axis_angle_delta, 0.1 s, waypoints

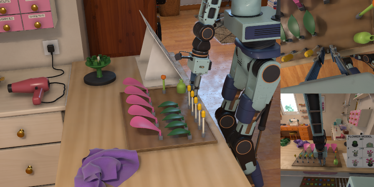R 344 290 817, 17 1 -98, 5 -100 0, 22. Base. Camera 650 1708 1527, -6 -90 -42, -99 10 -7

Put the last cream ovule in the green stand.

position: 0.0 0.0 0.0; rotation: -0.82 -0.33 -0.47 0.4; gripper: 0.8
base: 0.0 0.0 0.0
